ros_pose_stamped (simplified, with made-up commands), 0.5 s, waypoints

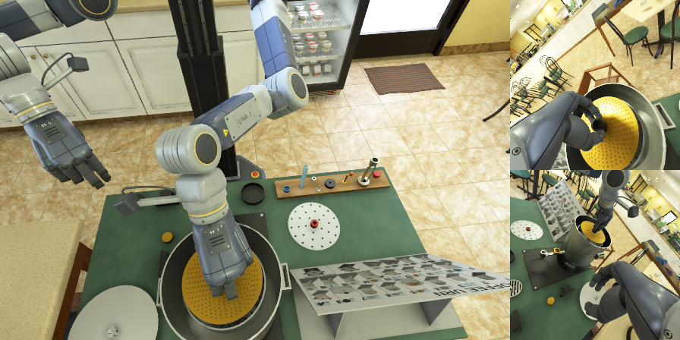R 482 -187 367, 0 0 -100, 81 58 0, 28, tips 15 25 124, 23 69 126, 6 68 126, -10 40 66, -21 39 60. L 697 57 321, 0 0 -100, -96 -27 0, 19, tips 16 -29 125, 24 -62 125, 7 -63 125, -10 -43 56, -22 -41 51. Base. Camera 830 113 807, -59 4 -81, 10 100 -2
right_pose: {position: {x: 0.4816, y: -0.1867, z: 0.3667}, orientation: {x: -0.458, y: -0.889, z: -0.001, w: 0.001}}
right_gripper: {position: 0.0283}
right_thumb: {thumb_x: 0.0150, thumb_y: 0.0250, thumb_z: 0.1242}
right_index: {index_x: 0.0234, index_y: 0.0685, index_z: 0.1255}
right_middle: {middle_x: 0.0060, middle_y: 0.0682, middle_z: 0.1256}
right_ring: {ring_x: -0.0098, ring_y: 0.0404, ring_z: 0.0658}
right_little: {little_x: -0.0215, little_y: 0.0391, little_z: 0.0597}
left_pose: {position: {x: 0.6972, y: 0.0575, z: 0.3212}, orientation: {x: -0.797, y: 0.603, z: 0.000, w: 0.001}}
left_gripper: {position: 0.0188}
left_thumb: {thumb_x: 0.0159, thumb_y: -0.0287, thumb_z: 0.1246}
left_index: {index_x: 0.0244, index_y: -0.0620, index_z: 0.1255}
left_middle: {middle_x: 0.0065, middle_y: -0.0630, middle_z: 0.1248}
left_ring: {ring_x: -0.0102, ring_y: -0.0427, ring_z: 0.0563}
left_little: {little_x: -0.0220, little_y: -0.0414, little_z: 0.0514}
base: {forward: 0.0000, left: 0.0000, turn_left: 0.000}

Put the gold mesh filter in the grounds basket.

right_pose: {position: {x: 0.4815, y: -0.1870, z: 0.3669}, orientation: {x: -0.458, y: -0.889, z: -0.001, w: 0.000}}
right_gripper: {position: 0.0288}
right_index: {index_x: 0.0234, index_y: 0.0686, index_z: 0.1255}
right_middle: {middle_x: 0.0060, middle_y: 0.0681, middle_z: 0.1257}
right_ring: {ring_x: -0.0098, ring_y: 0.0404, ring_z: 0.0659}
right_little: {little_x: -0.0213, little_y: 0.0391, little_z: 0.0590}
left_pose: {position: {x: 0.6970, y: 0.0579, z: 0.2923}, orientation: {x: -0.797, y: 0.604, z: 0.000, w: 0.001}}
left_gripper: {position: 0.0037}
left_thumb: {thumb_x: 0.0167, thumb_y: -0.0371, thumb_z: 0.1226}
left_index: {index_x: 0.0232, index_y: -0.0561, index_z: 0.1245}
left_middle: {middle_x: 0.0064, middle_y: -0.0603, middle_z: 0.1239}
left_ring: {ring_x: -0.0103, ring_y: -0.0427, ring_z: 0.0562}
left_little: {little_x: -0.0214, little_y: -0.0415, little_z: 0.0522}
base: {forward: 0.0000, left: 0.0001, turn_left: 0.000}
